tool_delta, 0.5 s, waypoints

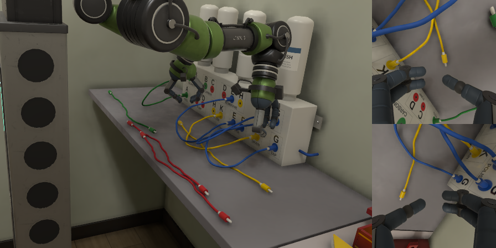R 233 314 871, 24 95 19, 44 -28 86, 26, tips 0 -22 129, 12 21 130, -12 21 131. L 32 350 1205, 19 98 9, -98 18 8, 26, tips 0 22 129, 12 -21 130, -12 -21 131. Base. Camera 436, 3 34 94, 100 -9 0

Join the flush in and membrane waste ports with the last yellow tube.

R483430545521485565501t500500500i500499500m500500500 L515510513498492467501t500501500i500500500m500500500 B500500500
